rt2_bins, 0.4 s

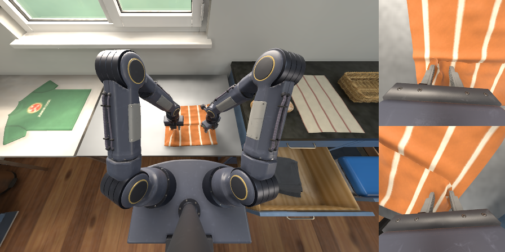R 401 -125 368, 0 1 -100, 62 -79 0, 36. L 409 89 368, 0 0 -100, 0 -100 0, 36. Base. Head 0 62. Camera 38 0 1101, 47 0 -88, 0 -100 0

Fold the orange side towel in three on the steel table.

0 131 125 129 128 128 128 137 128 133 127 128 128 128 123 128 128 128 128 128
